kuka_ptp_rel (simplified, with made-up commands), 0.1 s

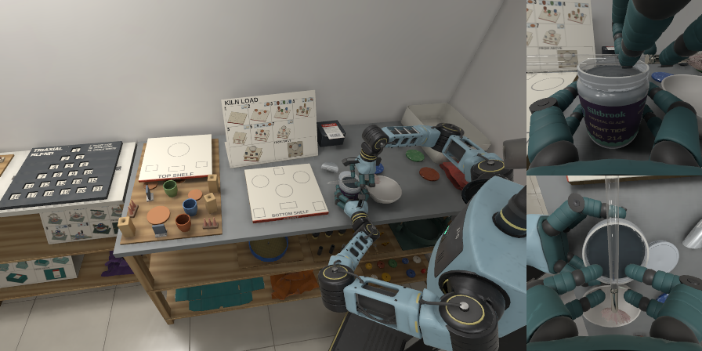R joints 61 62 -60 119 -99 100 -78, 416 -244 95, 0 1 -100, 65 -76 -1, 24, tips 19 -20 109, 19 20 109, -19 20 108, -19 -19 108. L joints 61 6 -109 91 -45 -43 -157, 435 -224 52, 59 -80 -9, -80 -59 0, 77, tips 19 45 131, 19 -48 131, -19 -48 131, -19 45 131. Torso joints 689. Base. Camera 302 613 918, 38 -58 -72, -83 -56 2

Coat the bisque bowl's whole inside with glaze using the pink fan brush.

R: GRIP(24.4)
L: GRIP(62.0)
